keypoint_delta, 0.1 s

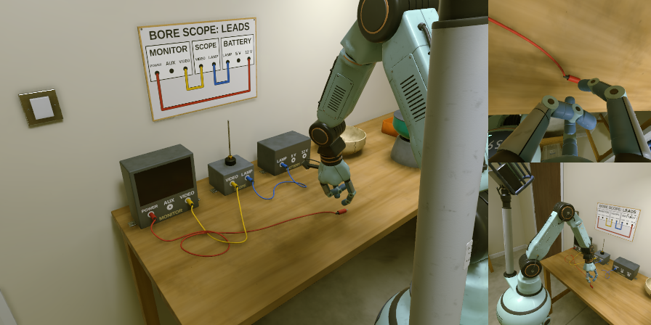R 268 570 855, 23 97 11, 90 -26 35, 31, tips 0 28 102, 20 12 146, -16 10 146. Base. Camera 629, -1 45 89, 100 3 0

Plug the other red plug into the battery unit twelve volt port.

R499529499505498501495500503t500500500i500500500m500500500 B500500500
